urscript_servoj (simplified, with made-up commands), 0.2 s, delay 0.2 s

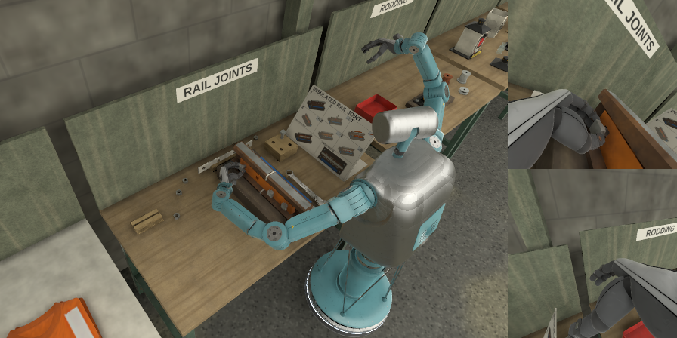R joints 127 62 -60 96 79 -93 87, 549 -332 481, 45 54 -71, 77 -64 0, 83, tips 15 -2 124, 24 96 125, 6 96 125. L joints 43 58 -26 67 141 -58 -5, 587 355 116, 2 -97 -23, -100 -2 0, 21, tips 14 -30 124, 23 -65 125, 6 -65 124. Torso joints 212. Base. Camera -235 1094 1329, 48 -48 -74, -64 -76 8
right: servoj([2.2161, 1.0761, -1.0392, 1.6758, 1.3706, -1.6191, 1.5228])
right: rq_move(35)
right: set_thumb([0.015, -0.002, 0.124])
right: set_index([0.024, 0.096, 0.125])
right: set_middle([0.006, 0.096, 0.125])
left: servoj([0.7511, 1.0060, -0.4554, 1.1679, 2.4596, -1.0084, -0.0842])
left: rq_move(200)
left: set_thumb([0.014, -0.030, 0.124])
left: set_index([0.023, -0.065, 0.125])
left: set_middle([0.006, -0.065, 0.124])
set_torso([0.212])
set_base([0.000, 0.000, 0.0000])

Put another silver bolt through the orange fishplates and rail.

right: servoj([2.2151, 1.0771, -1.0395, 1.6763, 1.3705, -1.6184, 1.5221])
left: servoj([0.7490, 1.0236, -0.4966, 1.2135, 2.4943, -0.9579, -0.0898])
left: rq_move(241)
left: set_thumb([0.017, -0.049, 0.118])
left: set_index([0.022, -0.055, 0.122])
left: set_middle([0.006, -0.057, 0.121])
